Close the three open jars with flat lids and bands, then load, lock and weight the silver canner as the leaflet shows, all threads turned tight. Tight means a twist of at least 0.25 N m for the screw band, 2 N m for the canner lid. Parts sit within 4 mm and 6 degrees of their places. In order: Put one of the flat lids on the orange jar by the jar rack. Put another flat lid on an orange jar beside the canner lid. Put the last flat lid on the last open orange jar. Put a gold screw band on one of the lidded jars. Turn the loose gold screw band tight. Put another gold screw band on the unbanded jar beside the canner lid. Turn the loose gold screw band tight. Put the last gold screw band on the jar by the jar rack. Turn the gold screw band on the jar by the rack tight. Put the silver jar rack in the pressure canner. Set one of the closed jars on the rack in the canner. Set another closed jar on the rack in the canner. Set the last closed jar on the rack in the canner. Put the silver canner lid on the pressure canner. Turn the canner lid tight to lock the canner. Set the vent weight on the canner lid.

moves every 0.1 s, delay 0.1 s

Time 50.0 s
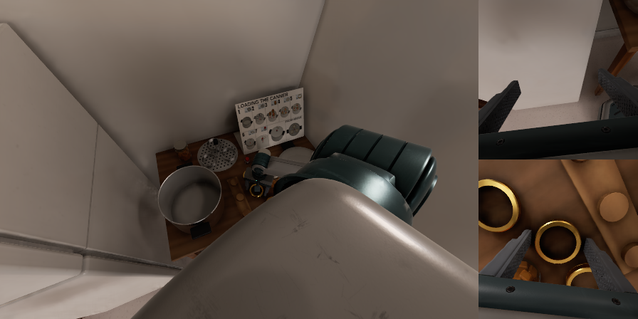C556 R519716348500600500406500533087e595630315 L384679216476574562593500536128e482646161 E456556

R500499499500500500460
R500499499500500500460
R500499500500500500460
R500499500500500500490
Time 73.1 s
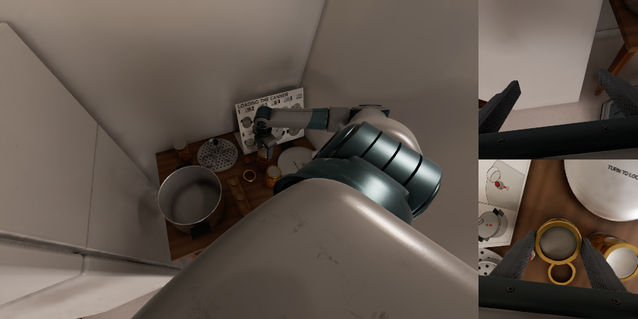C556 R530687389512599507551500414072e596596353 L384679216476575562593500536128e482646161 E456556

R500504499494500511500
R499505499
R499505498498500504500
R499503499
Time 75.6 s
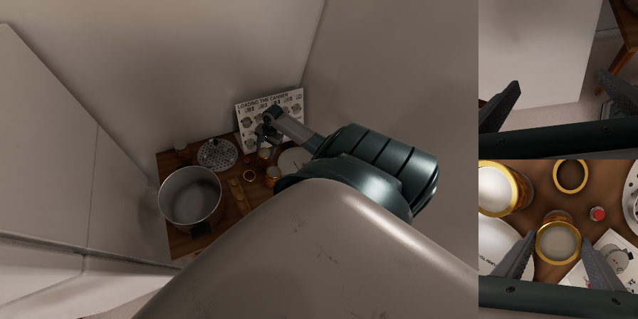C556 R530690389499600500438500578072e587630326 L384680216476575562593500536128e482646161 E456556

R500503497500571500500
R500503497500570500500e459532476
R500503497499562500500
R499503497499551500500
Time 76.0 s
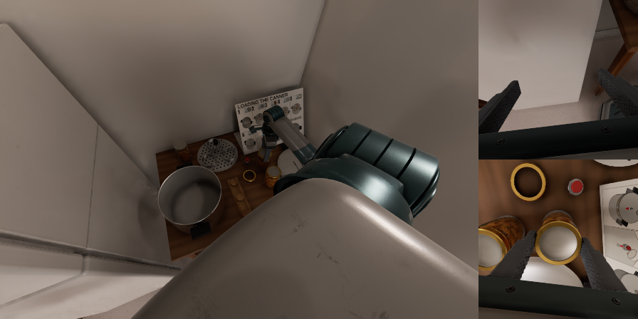C556 R531690389498600501514500599072e574641318 L384679216476575562593500536128e482646161 E456556

R499502497499533500500
hold
R499502498500506500500
hold
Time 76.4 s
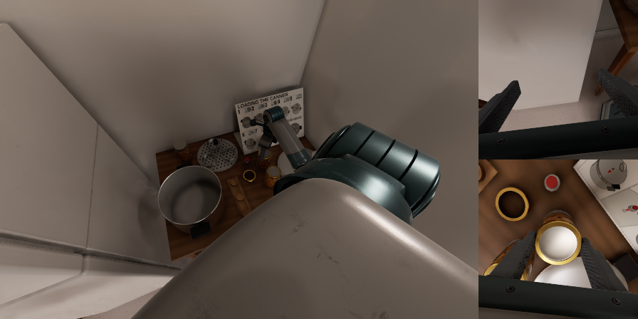C556 R531690389499600501548500588072e569644315 L384679216476574562593500536128e482646161 E456556

hold
hold
R499501498500500500512
R499498498500498500500
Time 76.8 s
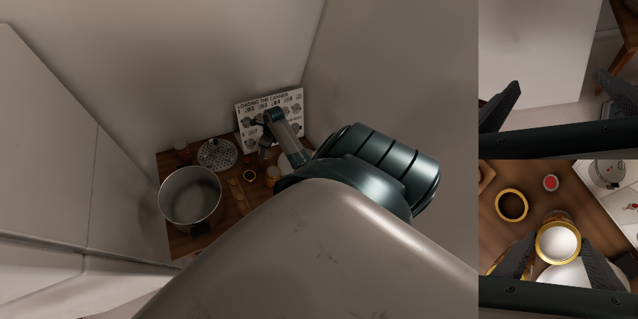C556 R531690389499600501549500587073e568644315 L384679216476574562593500536128e482646161 E456556

R499489499499487499500
R500480499499472498500e521485518
R500482499499454498500e533477523
R501489499500441499500e541471523
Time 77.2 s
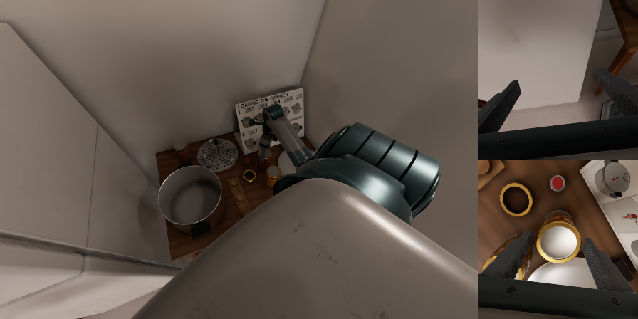C556 R531687389500600500532500595084e571642317 L384679216476575562593500536128e482646161 E456556

R501495499500433500500
R501497499499430501474
R500498499499429501500
R501498498499429501500
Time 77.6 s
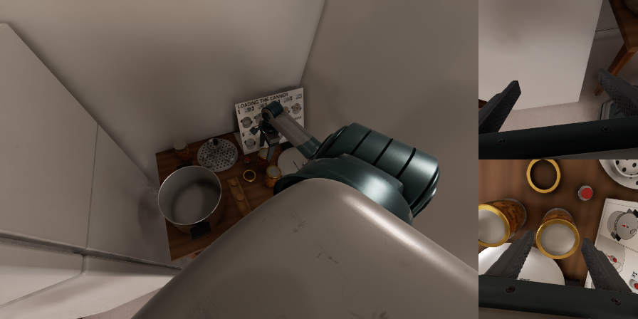C556 R531685389501600500457500590063e584632325 L384679216476574562593500536128e482646161 E456556

R500498498500430501500
R500498498499430501500
R500499499499430501500
R500499499500430501500
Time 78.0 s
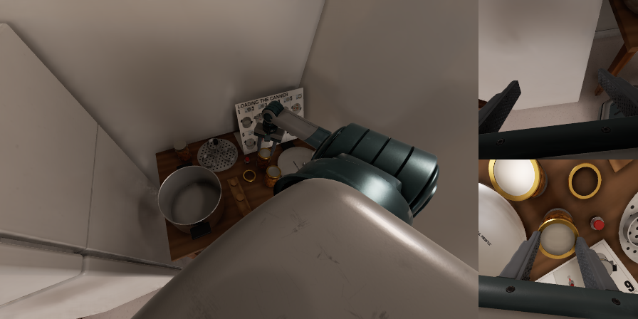C556 R531685389500600500404500529058e594620333 L384679216476574562593500536128e482646161 E456556

R500499499500430501500
R500499498500431500500
R500500499500439500500
R500503499500450500500
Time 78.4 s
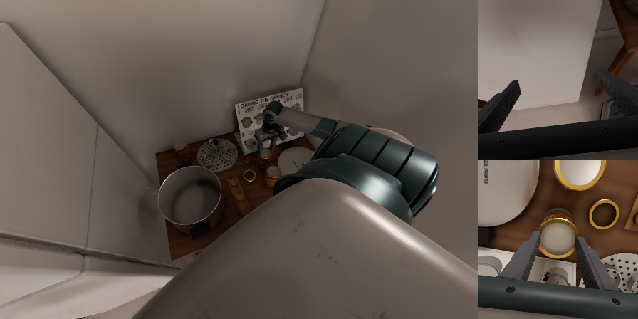C556 R531686389500600500418500443058e600605342 L384679216476574562593500536128e482646161 E456556

R500506499500468500500
R500508498500486500500
R500509499500507500500
R501512498500525500500
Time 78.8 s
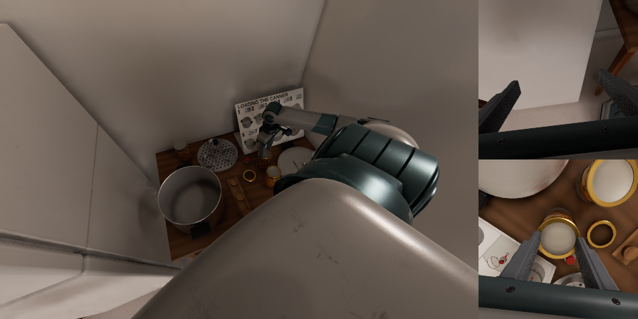C556 R531687389500600500436500423058e601603345 L384679216476574562593500536128e482646161 E456556

R501514498500543500500
R501516498500556500500
R501516498499563500500
R501516498499566500500
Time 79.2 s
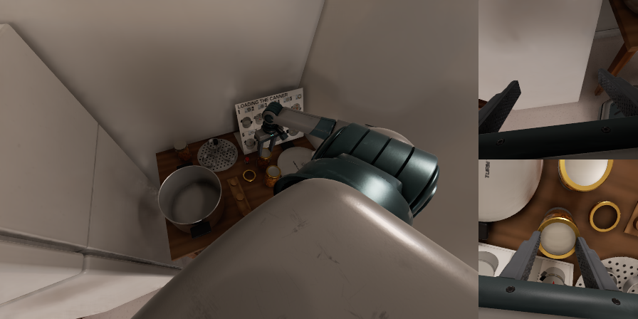C556 R531687390500600501408500462058e599608342 L384680216476574562593500536128e482646162 E456556

R500516497499566500500e482541472
R500516497499567500500
R500516497500567500500
R500516497500565500500
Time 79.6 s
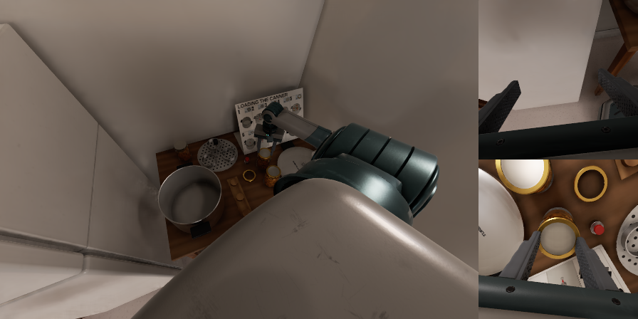C556 R531687391500600501410500544058e593622333 L384680216476574562593500536128e482646162 E456556

R499516497499558501500
R499516497499549501500
R499516497499539501500
R498516497500533500500
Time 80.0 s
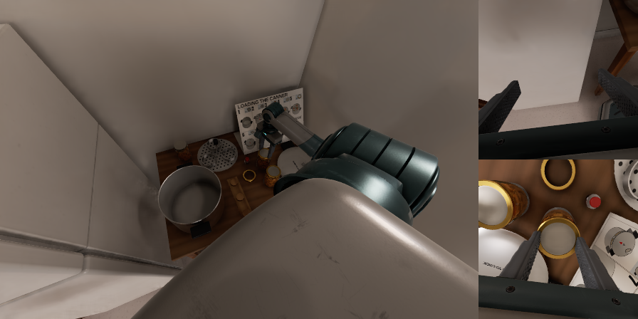C555 R531687391500600500446500584058e587629329 L384680216476574562593500536128e482646163 E456556

R498516497500533500500
R498516497500537501500
R498516497500540501500
R498516498500541501500
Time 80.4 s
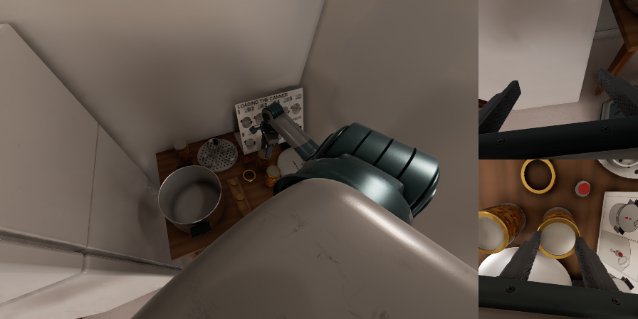C555 R531687390501600500482500598058e581635325 L384679216476574562593500536128e482646162 E456556

R498516498500542501500e474520482
R498516498500541501500
R499516499500538500500
R500516500500532500500
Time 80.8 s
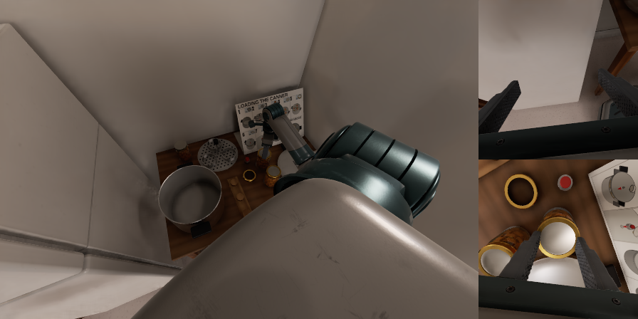C555 R531687390500600500527500596058e573640320 L384680216476574562593500536128e482646163 E456556

R500516499500522500500
R501516499
hold
hold
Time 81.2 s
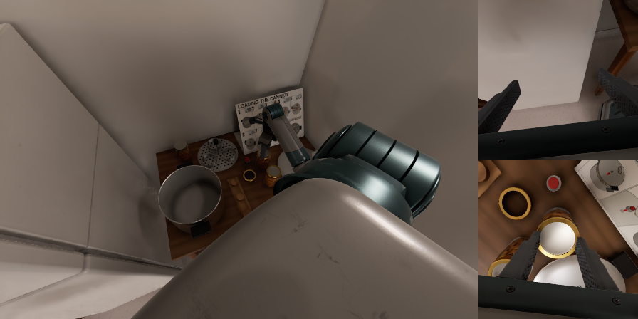C555 R531687390500600500546500589058e568643318 L384680216476574562593500536128e482646163 E456556

R501508499
R500499499
R500489498500500499500
R500477495500495500500e507494505
R500463486501483500500e528484510
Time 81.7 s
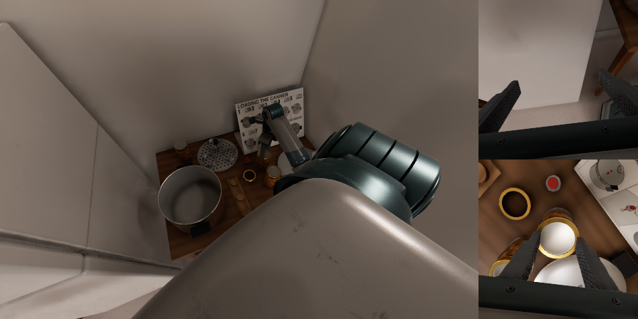C556 R530686389500600500547500588058e567643316 L384679216476575562593500536128e482646161 E456556

R499458474501471500500e551471514
R499467461500461500500e571458516
R498482454499456500500e579446518
R498504451498455500500e574440518
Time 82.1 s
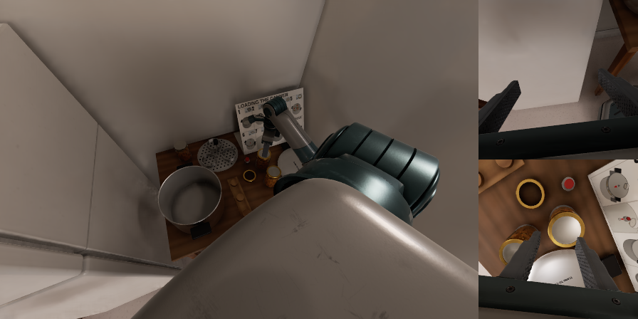C556 R530674383500600502521498598058e581636321 L384679216476574562593500536128e482646161 E456556

R497520454498457500500e557448514
R498528465498467500500e534467506
R499527479498479501500
R499519490499490501500
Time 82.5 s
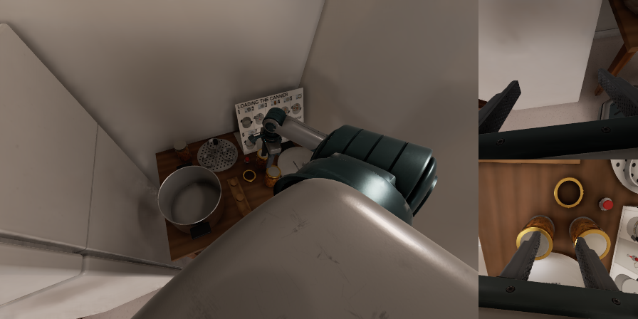C556 R529680367501600501469499595058e602618325 L384679216476574562593500536128e482646161 E456556

hold
hold
R500500499
hold
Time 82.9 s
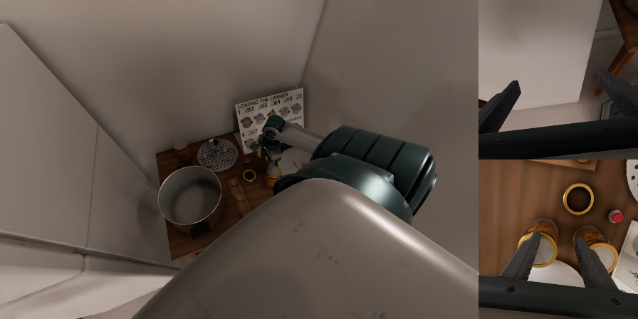C556 R529683366500600501463500593058e603618325 L384679216476575562593500536128e482646161 E456556

hold
B500499505
B498498520
B496496537
B495494548
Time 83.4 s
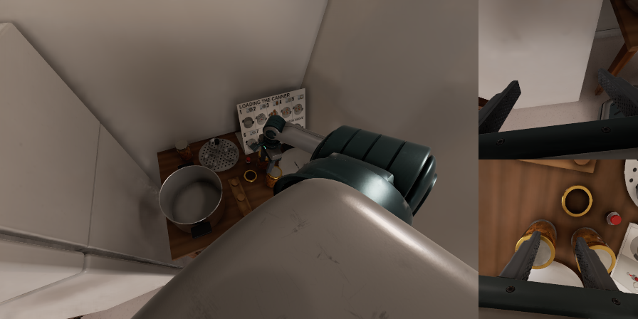C556 R529683366500600500464500593058e603618324 L384679216476575562593500536128e482646161 E456556

B495493548
B496495538
B498498519
hold
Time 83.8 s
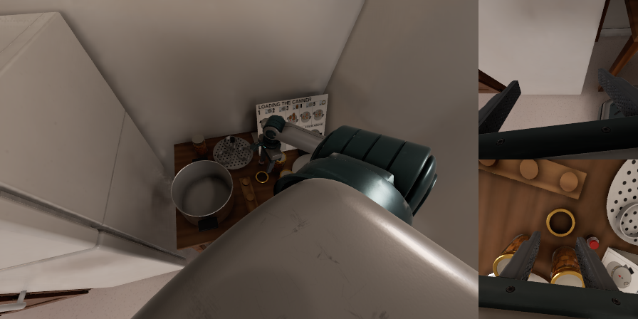C556 R529683366500600500464500593058e602618325 L384679216476574562593500536128e482646161 E456556

hold
hold
hold
hold
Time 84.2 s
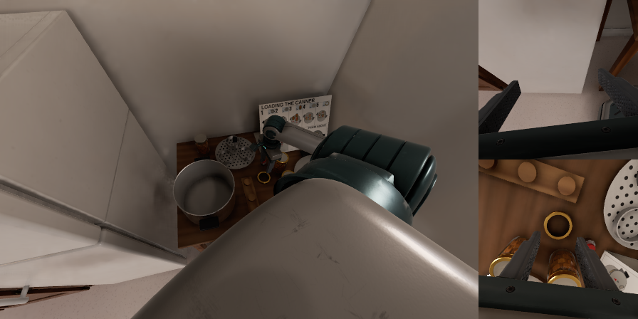C556 R529683366500600501464500593058e603618325 L384679216476574562593500536128e482646161 E456556

R502509500500500500523
R503521501500500500530
R504537501
R504546501
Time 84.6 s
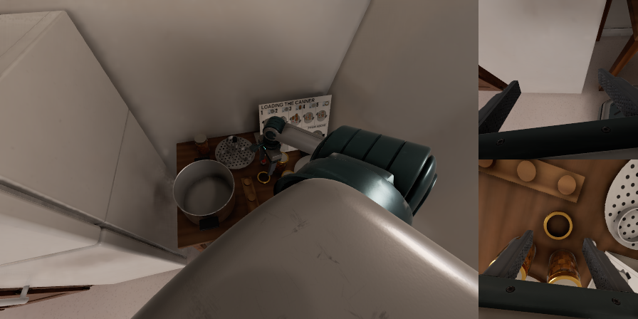C556 R530688367500600500464500593088e602620323 L384679216476574562593500536128e482646161 E456556

R503544499
R502535499
R501520499
hold
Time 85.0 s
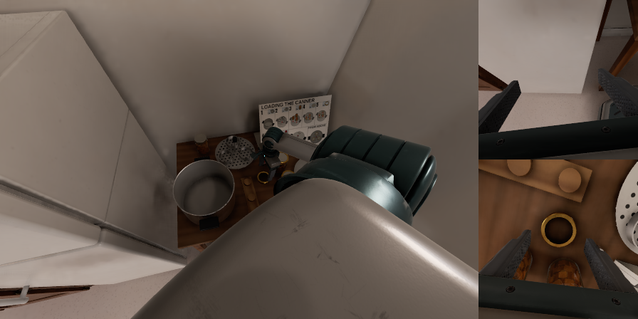C556 R531701367500600500464500593088e600624320 L384679216476575562593500536128e482646161 E456556

hold
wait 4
R499499500
hold
hold
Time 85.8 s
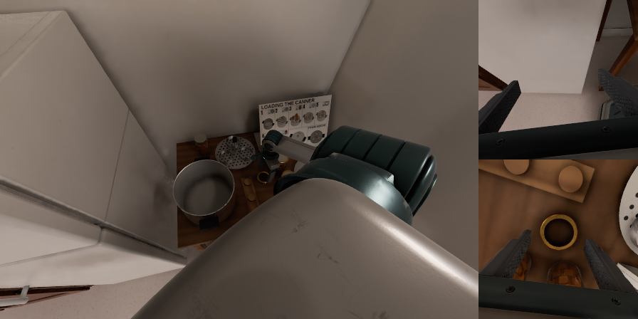C556 R531703367500600500464500593088e600625319 L384679216476574562593500536128e482646161 E456556

hold
R500510500
R500521500
R500528500
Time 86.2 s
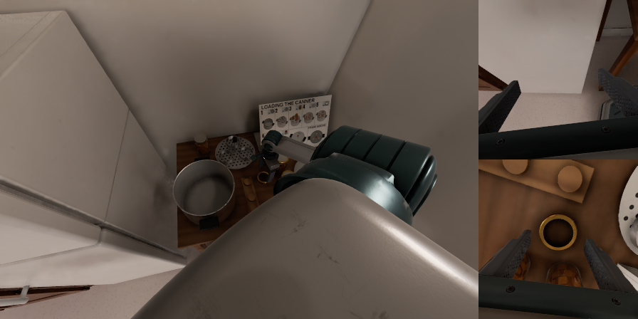C556 R531706367500600500464500593088e599626319 L384679216476574562593500536128e482646161 E456556

R500528499
R500525499
R500521499500500500500e495505498
R500513499
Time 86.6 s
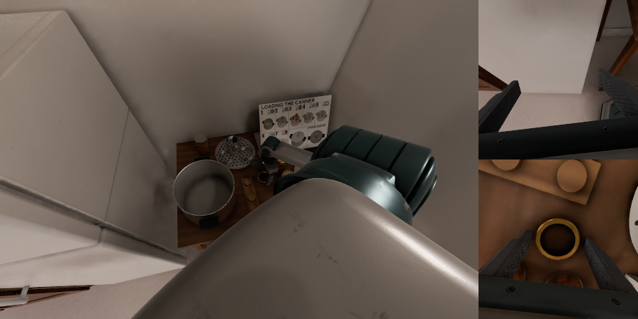C556 R531714367500600500464500593088e596628317 L384679216476575562593500536128e482646161 E456556

R500506499
hold
R500499499500500500460
R500499499500500500460
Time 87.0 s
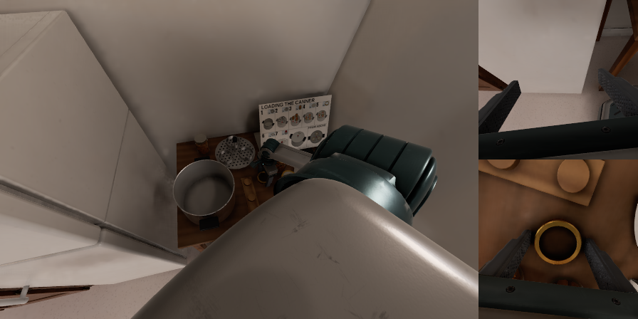C556 R531717367500600500464500593071e596629317 L384679216476574562593500536128e482646161 E456556

R500499499500500500460
R500499500500500500490
R500499499500500500490
R500499499500500500490
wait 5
R499485500500496500500
R496470502500490500500
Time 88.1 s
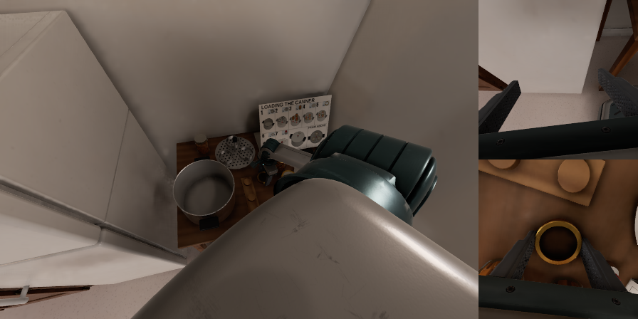C556 R531717367500600500464500593071e596629317 L384679216476574562593500536128e482646161 E456556

R487453508500475500500
R476445514500460500500
R463445521499447500500
R455450526499441500500
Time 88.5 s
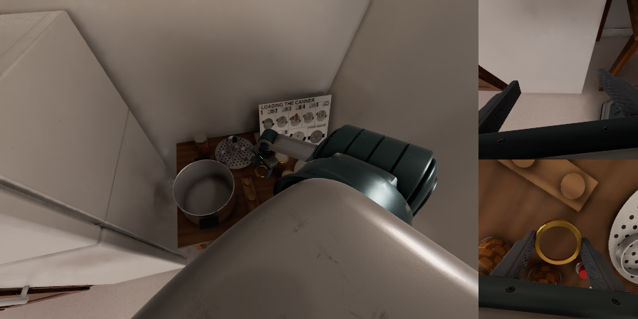C556 R525702371500600501436500577071e597623325 L384679216476574562593500536128e482646161 E456556

R449457530499438500500
R446463533499437501500
R443468534500437501500
R441471535500437501500
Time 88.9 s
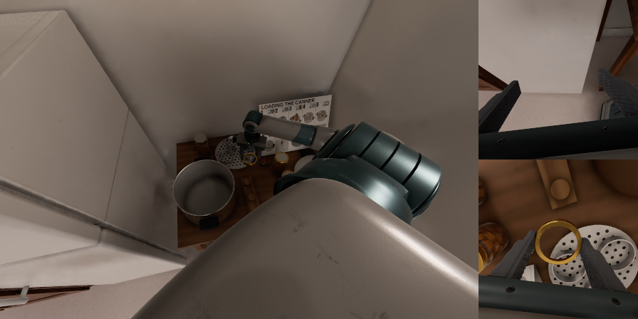C556 R506687382500600499400500506071e583614348 L384679216476575562593500536128e482646161 E456556

R438474536501438501500
R437477536500438500500
R436480537501438500500
R435482538501439500500
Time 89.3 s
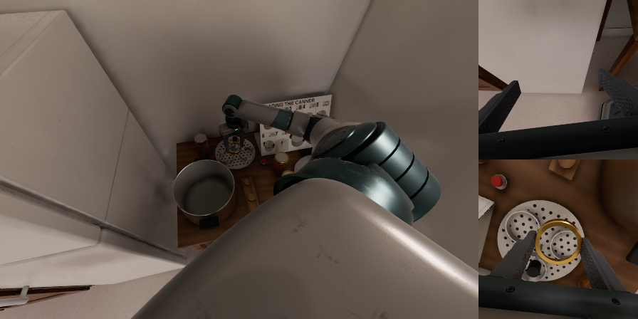C556 R488680393500600499416500446071e568612358 L384679216476575562593500536128e482646161 E456556

R435485538501440501500
R434487539501442501500
R435492538501445501500
R437495537501449501500
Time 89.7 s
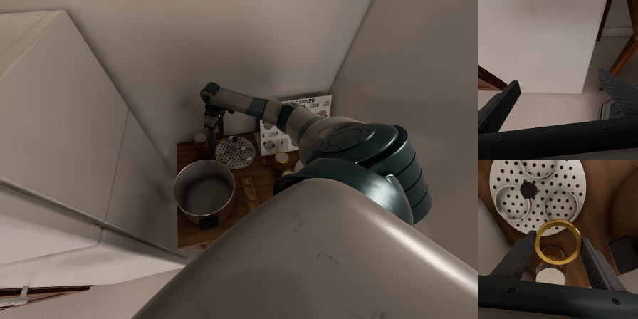C556 R466676406500600499471499404071e545607367 L384679216476575562593500536128e482646161 E456556

R447499531502459501500
R459500524502471501500
R476501513502483500500
hold
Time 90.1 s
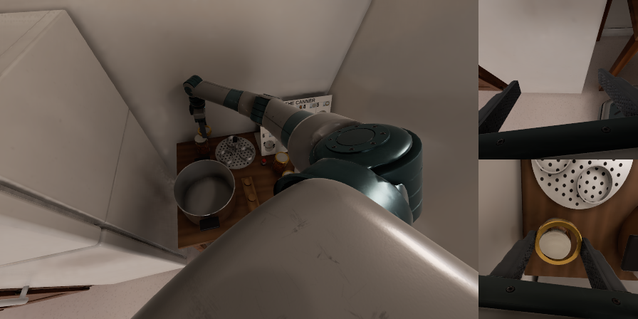C556 R449675416500600499516499401071e521601370 L384679215476575562593500536128e483646161 E456556

hold
hold
hold
hold
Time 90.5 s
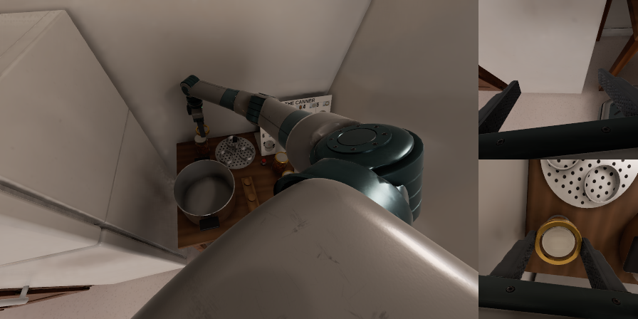C556 R447676417500600500520500402071e517600370 L384679215476574562593500536128e483646161 E456556

hold
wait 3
R496508497499500506500
R492517495498500510500
R489523494497500514500
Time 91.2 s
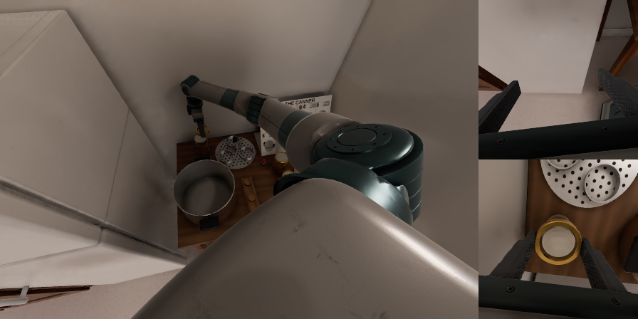C556 R447676417499600500520500402071e518600370 L384679215476574562593500536128e483646161 E456556

R489522494498501514500
R493518496
R496513497499500505500
R498508498
